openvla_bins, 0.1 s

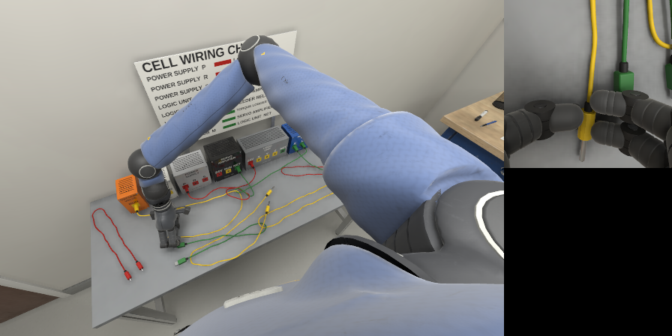R -299 270 832, 2 79 61, 11 60 -79, 6, tips 0 -16 158, 15 11 160, -15 14 160. Base. Head -26 52. Camera 828, 0 -62 -79

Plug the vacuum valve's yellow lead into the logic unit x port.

128 128 128 128 128 128 0 128 128 128 128 128 128 128 128 128 128 128 128 128 128
